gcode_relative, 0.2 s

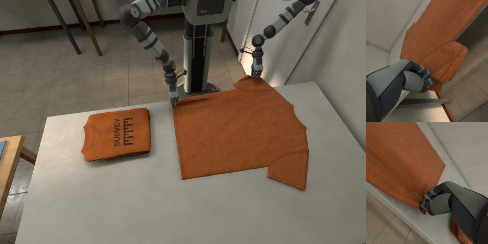R 456 -252 811, 1 1 -100, 100 -2 1, 0, tips 14 36 102, 18 48 105, 4 48 105, -11 43 102. L 346 248 814, -2 -1 -100, -100 1 2, 0, tips 14 -37 103, 18 -50 105, 4 -46 104, -10 -43 103. Base. Camera 1160 -323 1701, -53 8 -84, 18 98 -2

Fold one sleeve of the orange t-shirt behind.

T1 G91 G1 X-16.1 Y0.1 Z0.2 A-0.2 B0.3 C-0.5 S0.0
T2 G91 G1 X-15.7 Y0.1 Z0.4 A0.2 B-0.4 C0.1 S0.0
